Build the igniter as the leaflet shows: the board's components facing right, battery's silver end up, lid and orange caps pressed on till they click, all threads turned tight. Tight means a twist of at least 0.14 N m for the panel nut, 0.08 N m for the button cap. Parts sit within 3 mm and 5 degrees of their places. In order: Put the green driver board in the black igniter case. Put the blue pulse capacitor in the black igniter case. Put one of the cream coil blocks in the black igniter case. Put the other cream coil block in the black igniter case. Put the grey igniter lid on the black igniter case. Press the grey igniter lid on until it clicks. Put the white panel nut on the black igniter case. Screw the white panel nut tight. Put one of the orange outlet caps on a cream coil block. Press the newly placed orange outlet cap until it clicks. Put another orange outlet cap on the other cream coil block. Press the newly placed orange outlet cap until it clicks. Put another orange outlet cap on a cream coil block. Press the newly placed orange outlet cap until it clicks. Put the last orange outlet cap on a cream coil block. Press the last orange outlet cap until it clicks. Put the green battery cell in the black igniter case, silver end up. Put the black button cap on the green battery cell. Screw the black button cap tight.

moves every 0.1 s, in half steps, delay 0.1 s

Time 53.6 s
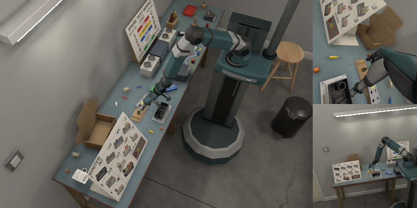C555 R486876501504600498403503476071t515488623i515604624m506543574e546742523

hold
hold
hold
hold
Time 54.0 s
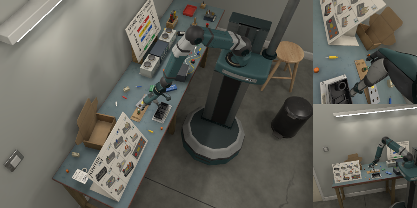C555 R487876501504600498403503475071t515488623i515604624m506543574e546742523

hold
hold
hold
hold
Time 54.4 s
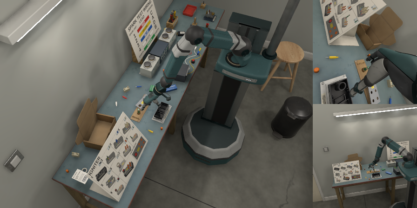C555 R487876501504600498403503475071t515488623i515604624m506543574e546742523

hold
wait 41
R509500527503504492500t500508501i500495501
R516498556504510483500t500516501i500487501
R523496579506514476500t500515501i500487501
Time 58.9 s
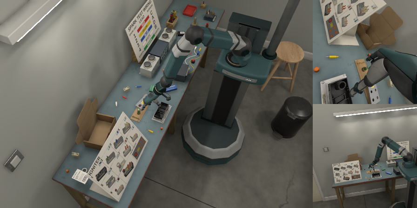C555 R488876505508600500403507478065t515492624i515600625m506543574e546741526

R527498595508516471500t500512500
R530500602507518469500t500513500i500492499
R529498605504520468500t500514500i500490500
R529498605504520468500t500513500i500489500
